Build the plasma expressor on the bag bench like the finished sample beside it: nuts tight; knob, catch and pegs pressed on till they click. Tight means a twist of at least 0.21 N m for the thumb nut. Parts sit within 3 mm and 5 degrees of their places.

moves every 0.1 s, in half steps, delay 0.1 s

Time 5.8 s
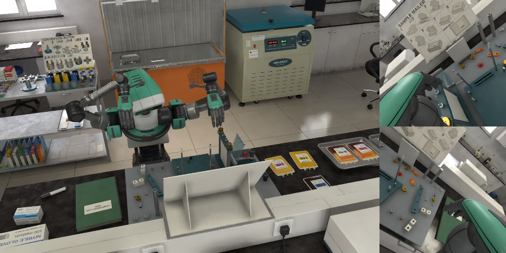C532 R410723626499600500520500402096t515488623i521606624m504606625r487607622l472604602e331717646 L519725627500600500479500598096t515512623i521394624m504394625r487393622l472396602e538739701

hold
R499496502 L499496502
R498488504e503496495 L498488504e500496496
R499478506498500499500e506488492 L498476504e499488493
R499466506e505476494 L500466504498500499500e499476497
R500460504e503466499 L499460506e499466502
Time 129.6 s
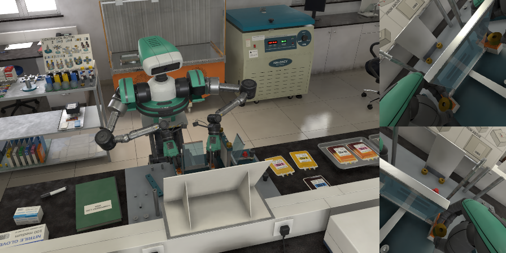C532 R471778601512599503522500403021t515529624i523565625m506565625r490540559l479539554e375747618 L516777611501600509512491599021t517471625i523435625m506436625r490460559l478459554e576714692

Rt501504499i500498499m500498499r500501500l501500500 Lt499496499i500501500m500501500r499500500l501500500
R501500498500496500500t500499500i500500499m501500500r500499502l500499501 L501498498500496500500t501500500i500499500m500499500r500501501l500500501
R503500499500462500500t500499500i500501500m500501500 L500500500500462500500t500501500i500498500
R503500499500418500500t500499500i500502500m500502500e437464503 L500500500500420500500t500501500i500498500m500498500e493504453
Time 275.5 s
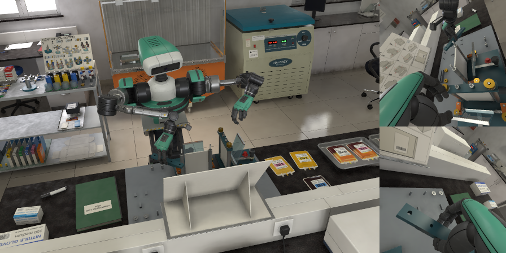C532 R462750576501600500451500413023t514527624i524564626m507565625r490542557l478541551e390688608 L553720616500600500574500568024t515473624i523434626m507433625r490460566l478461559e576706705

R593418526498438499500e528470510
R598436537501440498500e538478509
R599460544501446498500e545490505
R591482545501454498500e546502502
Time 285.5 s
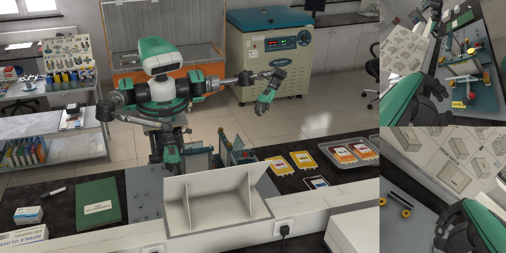C532 R475755558501600500522499402019t515530624i524564625m507563625r490542558l478541552e386696606 L584720634500600500574500568024t515473624i523434626m507433625r490460566l478461559e575707715

R592440584i500496499
R593440582r500500499e579466512
R593440582m499497499e585464519 Le503500499
R591442581e586466525
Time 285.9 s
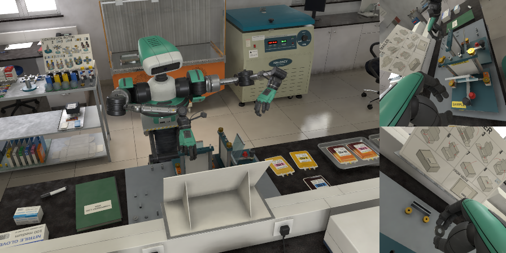C532 R493743574500600500522500402019t515530624i524564625m507563625r490542558l479541552e400690607 L584720634500600500574500568024t515473624i523434626m507433625r490460566l478461559e575707715

R586454578 Le502506496
R579462570
R561490556e562518514
R547506540
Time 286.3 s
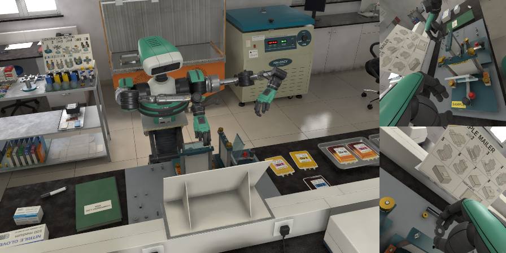C532 R510734589500600500522500402018t515530624i524564625m506563625r490542557l479541552e417685612 L584720634500600500574500568024t515473624i523434626m507433625r490460566l478461559e575708715

R526524523
R511530510
R502520501
hold
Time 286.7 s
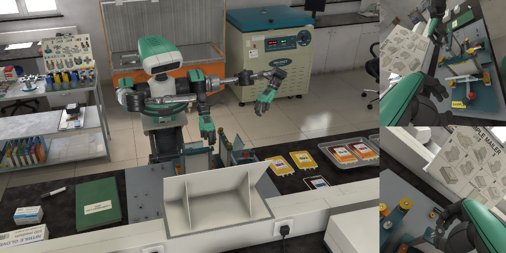C532 R515738593500600500522500402018t515530624i524564625m506563625r490542557l479541552e424689614 L584720634500600500574500568024t515473624i523434626m507433625r490460566l478461559e575707715

hold
hold
R496504503498500499500
R495508504e498512495
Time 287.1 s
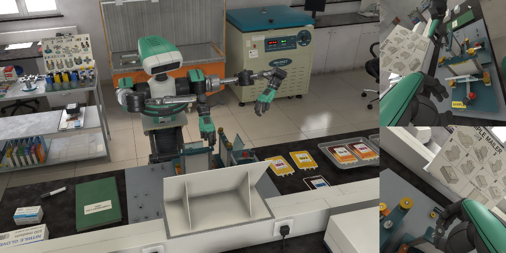C532 R515739593500600500522500402018t515530624i524564625m506563625r490542557l479541552e424689613 L584720634500600500574500568024t515473624i523434626m507433625r490460566l478461559e575707715

R495510504498500499500e499520493
R497510501e499522493
R498504499498500499500e502512496
R497508501
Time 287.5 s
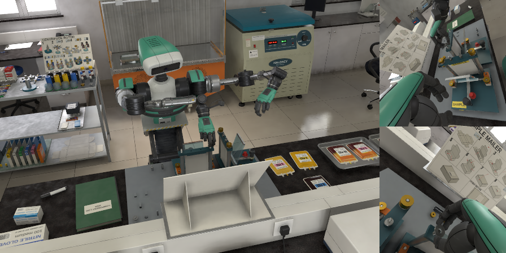C532 R515741594501600498522498402018t515530624i524564625m506563625r490542557l479541552e423692612 L584720633500600500574500568024t515473624i523434626m507433625r490460566l478461559e575707715

hold
hold
hold
R500514500
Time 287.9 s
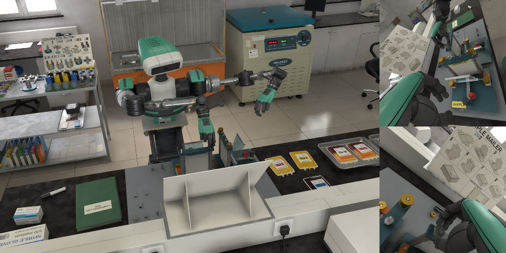C532 R514742594501600498522498402018t515530624i524564625m506563625r490542557l479541552e423693612 L584720634500600500574500568024t515473624i523434626m507433625r490460566l478461559e575707715

R499524502t500505499i499497499m500498499
R499522502t500502500i500499500m500499500
Rt500499500i500501500m500501500
Rt500499500i500501500
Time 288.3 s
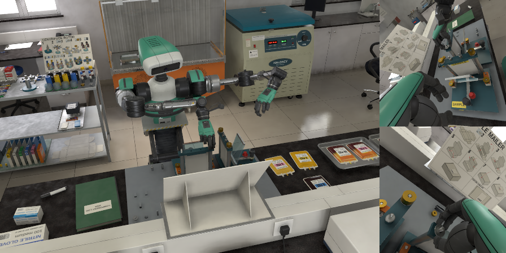C532 R514745594501600498522498402019t515529624i524565626m506563625r490542557l479541552e423695611 L584720634500600500574500568024t515473624i523434626m507433625r490460566l478461559e575707715

Rt500498500i500502500m500503500
Rt500497500i500502500m500503500
Rt500495500i500505500m500507501r500500501l500499501
Ri500504500m500507501r500500502l500498503
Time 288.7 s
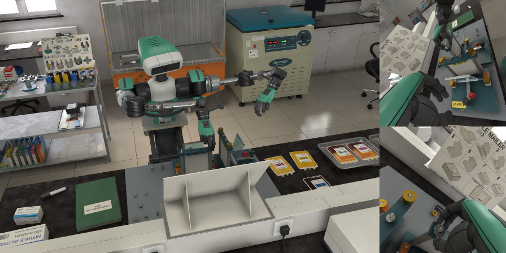C532 R514745594501600498522498402024t515527624i524567626m506565624r490542557l479541552e423695611 L584720634500600500574500568024t515473624i523434626m507433625r490460566l478461559e575707715

Rm500508501r500498506l500498506
Rm500504501
Ri499500500m501500500r500500504
Rr500500502l500500502
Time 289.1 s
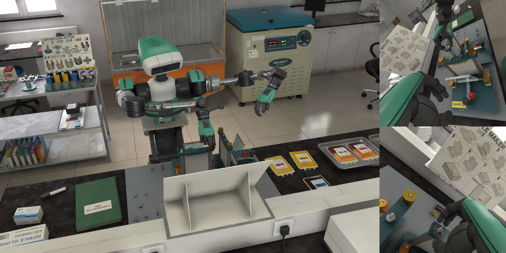C532 R514745594501600498522498402033t515524624i524570626m506573626r490540563l478539557e423695611 L584720634500600500574500568024t515473624i523434626m507433625r490460566l478461559e575707715

Rm500498500r500500502
hold
Rr500500502l501500501
Rr500500501
R500488500t500498500i500501500m500501500
R498466499
R487452491
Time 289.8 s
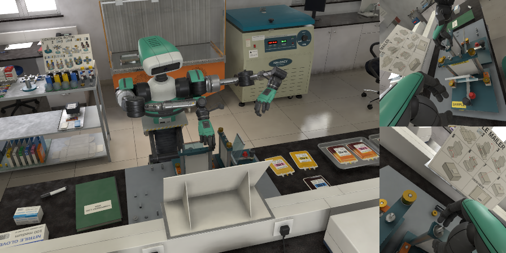C532 R514745594501600498522498402032t515523624i523571626m506571626r490540566l479539560e423695611 L584720634500600500574500568024t515473624i523434626m507433625r490460566l478461559e575707715

R466456474
R442476452e446486483
R421500434e422496477
R406520422
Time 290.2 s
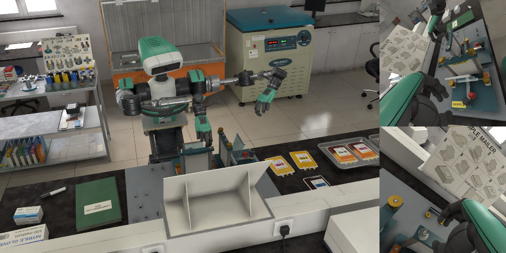C532 R509737589501600498522498402035t515522624i523571626m506571626r490540566l479539560e417692610 L584720634500600500574500568024t515473624i523434626m507433625r490460566l478461559e575707715

R399532416502500501500
R395544416
R394548418e403526492
R394552418e408522499
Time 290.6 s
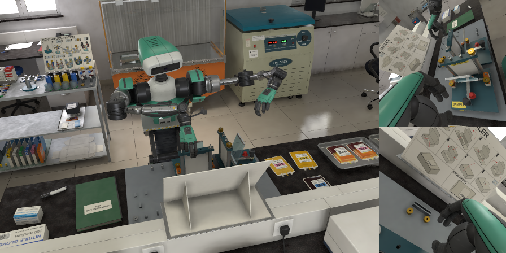C532 R489743573501600499522499402035t515522624i523571626m506571626r490540566l479539560e398696606 L584720634500600500574500568024t515473624i523434626m507433625r490460566l478461559e575707715

R396550419
R396552419
R397552417
R397552417502500501500
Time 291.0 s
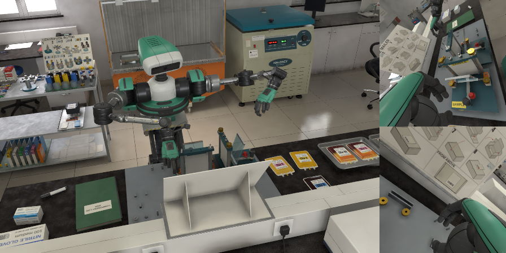C532 R468753557501600499522499402035t515522624i523571626m506571626r490540566l479539560e380701606 L584720634500600500574500568024t515473624i523434626m507433625r490460566l478461559e575707715

R397552417e448524513
R397552417e454518514
R398554418
R402556420
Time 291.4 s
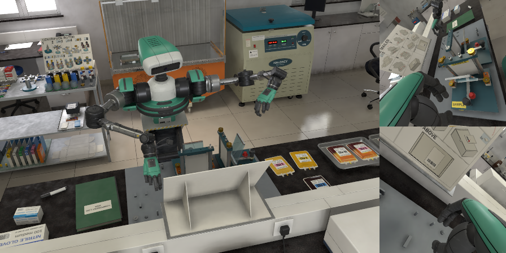C532 R448764541500600500522500402035t515522624i523571626m506571626r490540566l479539560e369706609 L584720634500600500574500568024t515473624i523434626m507433625r490460566l478461559e575707715

R405562423
R418564433
R438566450
R462560469
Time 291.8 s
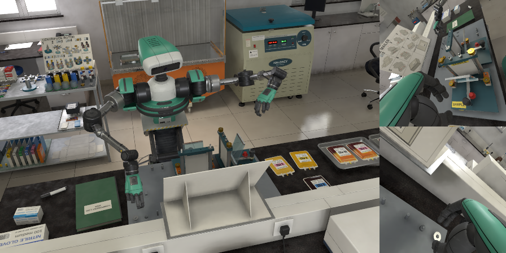C532 R429776525500600500522500402035t515522624i523571626m506571626r490540566l479539560e365713611 L584720634500600500574500568024t515473624i523434626m507433625r490460566l478461559e575707715

R481552484e511518497
R494534495
R500516500
hold
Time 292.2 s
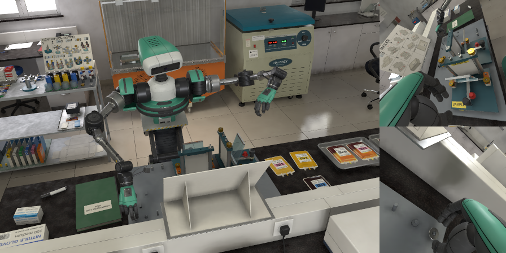C532 R424786521500600500522500402035t515522624i523571626m506571626r490540566l479539560e367717610 L584720634500600500574500568024t515473624i523434626m507433625r490460566l478461559e575707715

hold
hold
R500512500
R500524500
